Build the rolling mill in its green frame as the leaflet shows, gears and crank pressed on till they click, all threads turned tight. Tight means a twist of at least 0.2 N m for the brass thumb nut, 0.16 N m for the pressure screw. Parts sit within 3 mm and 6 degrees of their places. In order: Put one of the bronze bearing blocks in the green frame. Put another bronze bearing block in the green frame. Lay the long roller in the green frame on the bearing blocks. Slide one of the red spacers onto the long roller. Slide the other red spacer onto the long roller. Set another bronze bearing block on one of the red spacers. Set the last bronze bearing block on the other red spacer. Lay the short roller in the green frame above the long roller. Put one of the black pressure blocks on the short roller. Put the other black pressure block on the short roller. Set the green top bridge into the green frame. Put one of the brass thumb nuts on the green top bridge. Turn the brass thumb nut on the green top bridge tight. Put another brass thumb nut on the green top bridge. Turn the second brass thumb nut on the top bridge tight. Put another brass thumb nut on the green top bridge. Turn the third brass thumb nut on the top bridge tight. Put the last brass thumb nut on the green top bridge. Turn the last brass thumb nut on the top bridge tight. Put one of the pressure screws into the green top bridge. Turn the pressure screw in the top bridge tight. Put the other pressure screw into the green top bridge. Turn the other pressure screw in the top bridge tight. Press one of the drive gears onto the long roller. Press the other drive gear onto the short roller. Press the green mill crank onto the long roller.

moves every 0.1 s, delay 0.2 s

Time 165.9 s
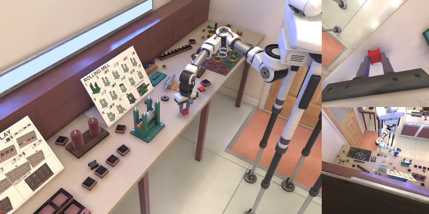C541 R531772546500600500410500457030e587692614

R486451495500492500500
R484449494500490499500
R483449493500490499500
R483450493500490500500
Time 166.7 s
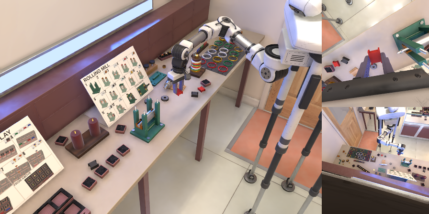C541 R519730542500600500423500436030e583674608

R453494480501489500500
R453500480500490500500
R455501482500491501500
R464502486500493501500
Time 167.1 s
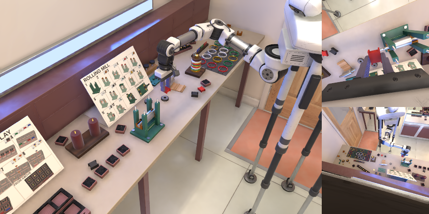C541 R502724534501600500434501425030e571672596

R474502490500495501500
R486501495500497501500
hold
hold
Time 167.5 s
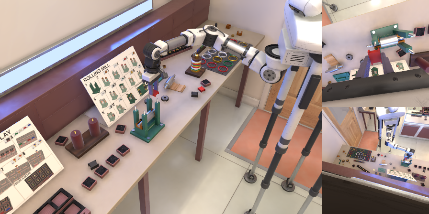C541 R488724529501600500441500419030e561674583

hold
hold
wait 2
R500510500
R500519499
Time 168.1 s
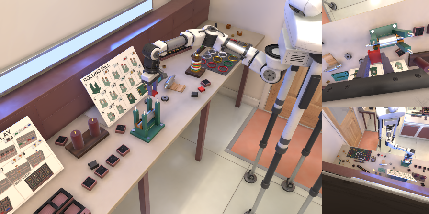C541 R488724529500600500441500419030e560675582

R500523499
R501519499
R501514499
R500510499
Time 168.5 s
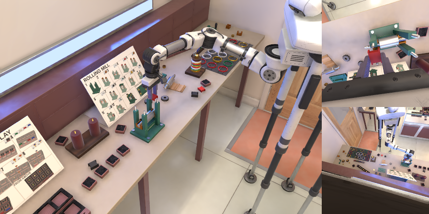C541 R488731529500600500441500419030e560677583

R500507500
R500506500
hold
hold
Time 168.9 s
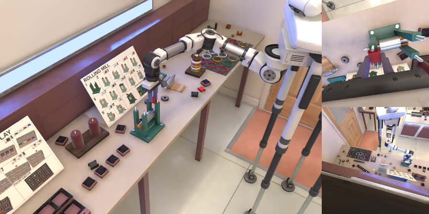C541 R488735529500600500441500419030e559680584

hold
R500509500
R500518500
R500524499
R500524499
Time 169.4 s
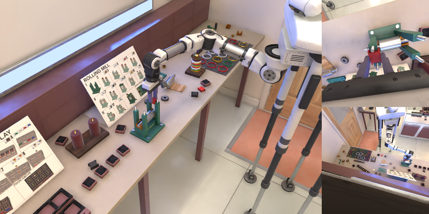C541 R488735528500600500441500419030e559681584

R500524499500501501500
R500522499
R500516499
R500510499
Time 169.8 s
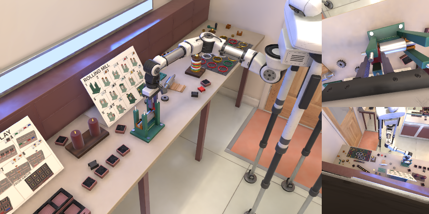C541 R488746528500600500441500419030e559685584

hold
hold
hold
R500500499499500500512
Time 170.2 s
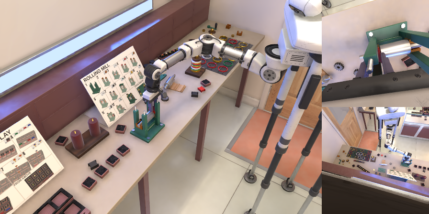C541 R488751528499600500441500419030e559688585

hold
hold
hold
hold
hold
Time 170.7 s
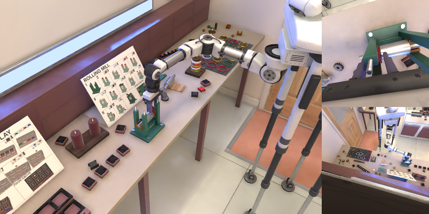C541 R488751528499600500441499419042e559688585

R500486501
R500470501
R500452501501500500500
R503444504
R515448516500501500500
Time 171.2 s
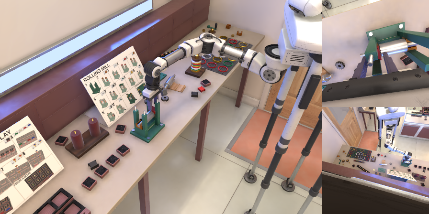C541 R488748528499600500441499419042e559685585

R529459531500503499500
R540472542500505499500
R546481547500506500500
R548488549500506500500
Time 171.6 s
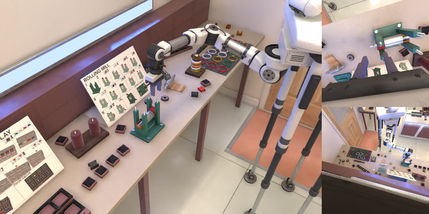C541 R494725534499600500439500420042e565674590

R549492550500506499500
R549495550500506499500
R549498550500507499500
R549504550500507499500
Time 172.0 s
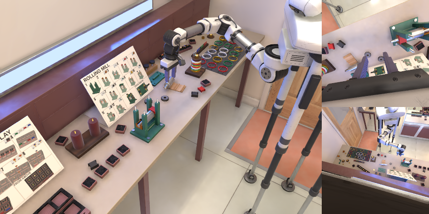C541 R510719551499600500434500425042e585670608

R549511549500507499500
R546522546500506499500
R543532543500506499500
R538543538500507500500
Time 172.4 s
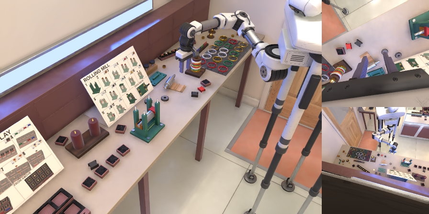C541 R531719571499600501427500431042e610672621

R533550534500507500500
R530555530500506500500
R528556528500506499500
R526553526500506499500
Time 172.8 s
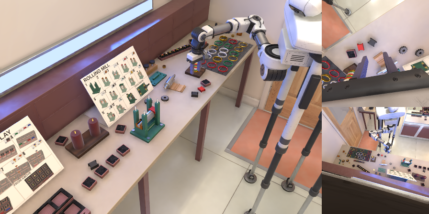C541 R549736589499600501421500439042e632681627

R523548523500505500500
R518537518500504500500
R513526513
R506513507
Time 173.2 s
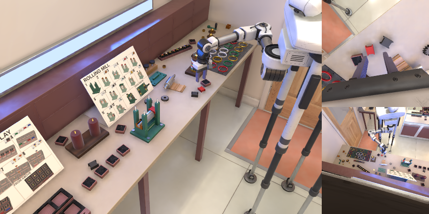C541 R559756599500600500416500445042e646692627

hold
R500500500
hold
hold
